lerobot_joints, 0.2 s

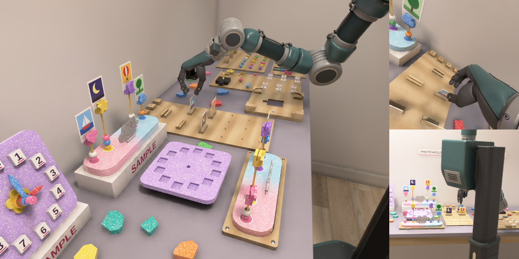R joints -1 26 16 107 10 -74 25, 486 -419 913, 7 -3 -100, 84 -55 7, 21, tips 15 29 125, 24 65 126, 6 65 126, -10 41 66, -21 39 59. Torso joints 801. Base. Camera 669 381 1255, -20 -83 -52, -97 23 1
{"j1.pos": -0.6, "j2.pos": 26.2, "j3.pos": 16.3, "j4.pos": 107.0, "j5.pos": 10.2, "j6.pos": -74.2, "j7.pos": 25.5, "grip.pos": 22, "thumb_x.pos": 14.7, "thumb_y.pos": 29.1, "thumb_z.pos": 124.7, "index_x.pos": 24.2, "index_y.pos": 64.5, "index_z.pos": 126.0, "middle_x.pos": 6.0, "middle_y.pos": 65.2, "middle_z.pos": 125.7, "ring_x.pos": -9.7, "ring_y.pos": 40.6, "ring_z.pos": 66.0, "little_x.pos": -21.1, "little_y.pos": 39.2, "little_z.pos": 59.4, "t1.pos": 801.2, "forward.pos": 0.0, "left.pos": 0.0, "turn_left.pos": 0.0}

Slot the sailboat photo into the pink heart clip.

{"j1.pos": -1.4, "j2.pos": 25.8, "j3.pos": 16.4, "j4.pos": 105.9, "j5.pos": 10.0, "j6.pos": -72.2, "j7.pos": 25.3, "grip.pos": 22, "thumb_x.pos": 14.5, "thumb_y.pos": 29.2, "thumb_z.pos": 124.7, "index_x.pos": 24.2, "index_y.pos": 64.5, "index_z.pos": 126.1, "middle_x.pos": 6.0, "middle_y.pos": 65.3, "middle_z.pos": 125.7, "ring_x.pos": -9.7, "ring_y.pos": 40.6, "ring_z.pos": 66.2, "little_x.pos": -20.9, "little_y.pos": 39.3, "little_z.pos": 59.5, "t1.pos": 801.2, "forward.pos": 0.0, "left.pos": 0.0, "turn_left.pos": 0.0}
